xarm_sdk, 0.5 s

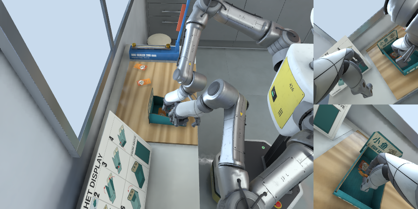R 574 -30 39, -8 0 -100, 100 -6 -8, 0, tips 18 41 122, 19 63 123, 7 47 79, -11 44 70. L 529 142 194, 0 0 -100, -100 7 0, 40, tips 13 -12 129, 16 -89 130, 7 -47 80, -11 -43 72. Base. Camera 573 674 932, 7 -64 -76, -100 -8 -3
right.set_servo_cartesian([574.0, -30.3, 39.4, -175.5, 0.5, 86.7])
right.set_gripper_position(0)
right.move_thumb(18.1, 40.9, 122.0)
right.move_index(19.1, 63.3, 123.4)
right.move_middle(6.9, 46.7, 78.5)
right.move_ring(-10.9, 43.8, 69.9)
left.set_servo_cartesian([529.0, 142.3, 194.5, -179.9, 0.0, -93.9])
left.set_gripper_position(326)
left.move_thumb(12.8, -12.0, 128.7)
left.move_index(16.4, -89.0, 130.0)
left.move_middle(6.7, -47.0, 80.4)
left.move_ring(-10.6, -43.4, 71.6)
base.move(0.0, 0.0, 0.0)

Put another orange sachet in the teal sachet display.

right.set_servo_cartesian([573.0, -30.4, 30.6, -175.6, 0.3, 86.5])
right.move_thumb(18.3, 41.2, 121.9)
right.move_index(19.2, 62.7, 122.8)
right.move_middle(6.8, 47.0, 78.1)
left.set_servo_cartesian([528.8, 142.3, 194.6, -179.9, 0.1, -93.9])
left.move_thumb(12.6, -11.9, 128.6)
left.move_middle(6.6, -47.0, 80.5)
left.move_ring(-10.6, -43.5, 71.2)
base.move(0.1, 0.0, 0.0)
